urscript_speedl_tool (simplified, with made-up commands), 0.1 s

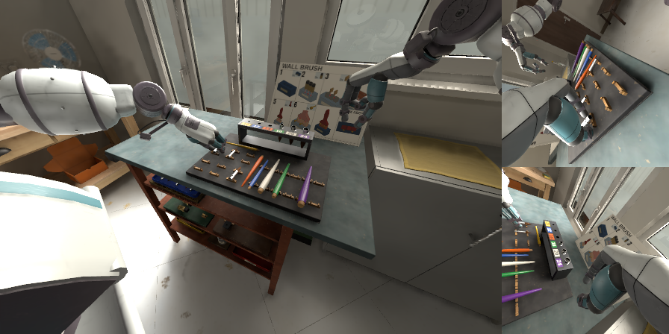R 294 203 461, -1 100 0, -34 0 94, 13, tips 22 34 153, 23 81 155, 8 55 93. L -131 352 530, 27 85 46, -92 8 39, 12, tips 21 -35 153, 23 -81 155, 9 -54 92. Camera 389, 0 64 77, 100 0 0

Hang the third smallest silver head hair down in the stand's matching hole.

right: speedl(in_tool([0.000, 0.000, 0.000, 0.00, 0.00, 0.00]), a=5)
right: rq_move(227)
right: set_thumb([0.000, 0.000, 0.000])
right: set_index([0.000, 0.000, 0.000])
right: set_middle([0.000, 0.000, 0.000])
left: speedl(in_tool([0.000, 0.000, 0.000, 0.00, 0.00, 0.00]), a=5)
left: rq_move(246)
left: set_thumb([0.000, -0.010, 0.000])
left: set_index([0.000, 0.015, 0.000])
left: set_middle([0.000, 0.000, 0.000])
